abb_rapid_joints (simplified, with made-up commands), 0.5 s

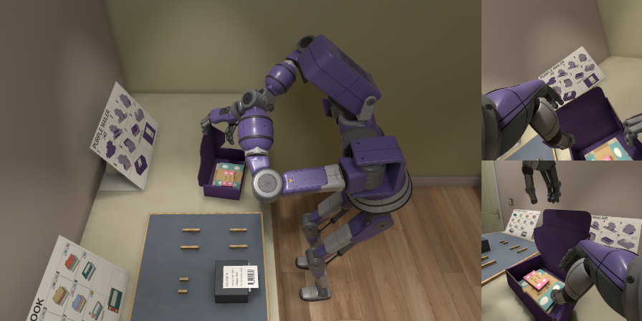R joints 128 77 -135 123 21 -5 95, 451 -177 980, 10 57 -81, 94 22 26, 45, tips 15 17 124, 21 77 125, 4 77 125, -13 77 122. L joints 103 12 -64 103 41 -98 68, 530 -73 1142, 15 -9 -98, -98 13 -17, 66, tips 15 -6 124, 21 -87 125, 4 -87 125, -12 -87 122. Torso joints 465. Base. Camera 447 903 2048, 0 -67 -74, -100 -1 1
T_ROB_R: MoveAbsJ [128.1,76.8,-135.2,122.6,20.9,-5.4,94.6], v10, fine, tool0;
T_ROB_R: g_MoveTo 45.3;
T_ROB_R: Set_thumb [14.8,16.6,123.9];
T_ROB_R: Set_index [20.9,76.8,125.1];
T_ROB_R: Set_middle [4.0,77.0,124.9];
T_ROB_R: Set_ring [-12.6,77.3,121.5];
T_ROB_L: MoveAbsJ [102.6,12.2,-64.0,103.2,40.6,-97.8,67.6], v10, fine, tool0;
T_ROB_L: g_MoveTo 65.5;
T_ROB_L: Set_thumb [15.1,-6.3,124.1];
T_ROB_L: Set_index [21.4,-86.7,125.1];
T_ROB_L: Set_middle [3.8,-87.0,125.1];
T_ROB_L: Set_ring [-12.4,-87.2,121.7];
Set_torso [465.1];
Set_base [0.0,0.0,0.0];

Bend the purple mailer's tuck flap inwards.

T_ROB_R: MoveAbsJ [124.7,79.8,-131.3,124.9,53.7,-8.9,59.6], v50, fine, tool0;
T_ROB_R: Set_thumb [14.7,16.2,123.9];
T_ROB_R: Set_index [21.0,77.0,125.2];
T_ROB_R: Set_middle [4.0,77.2,125.0];
T_ROB_R: Set_ring [-12.5,76.9,121.7];
T_ROB_L: MoveAbsJ [102.6,12.1,-64.0,103.2,40.6,-97.8,67.6], v10, fine, tool0;
T_ROB_L: g_MoveTo 65.4;
T_ROB_L: Set_thumb [15.0,-6.0,124.1];
T_ROB_L: Set_index [21.3,-86.9,125.1];
T_ROB_L: Set_middle [3.8,-86.8,125.1];
T_ROB_L: Set_ring [-12.4,-87.1,121.6];
